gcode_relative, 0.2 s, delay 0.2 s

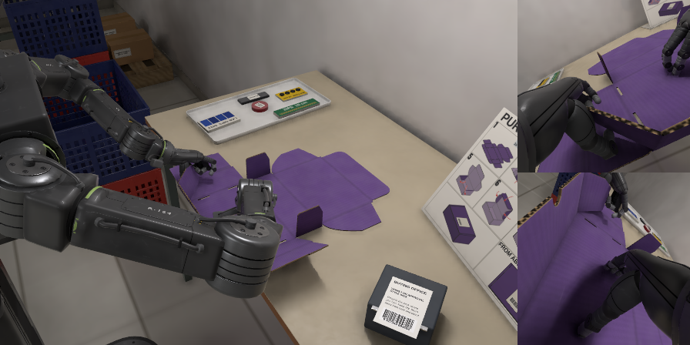R 464 -49 11, 2 3 -100, 29 96 3, 81, tips 12 -15 101, 17 88 105, 3 90 103, -11 92 101, -24 90 85. L 435 143 22, 23 -30 -93, -97 -7 -22, 31, tips 10 -11 91, 13 -68 91, 5 -40 62, -8 -34 56, -17 -33 50. Base. Camera 126 -819 802, 35 72 -60, 89 -46 -3

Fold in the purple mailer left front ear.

T1 G91 G1 X0.3 Y-0.7 Z-0.2 A0.0 B0.0 C0.0 S76.6
T1 M100 (thumb) -0.8 -1.5 -1.1
T1 M100 (index) -0.4 1.3 -0.6
T2 G91 G1 X-8.6 Y-29.2 Z-8.0 A2.2 B4.0 C-1.7 S28.4
T2 M100 (middle) 0.0 0.7 1.1
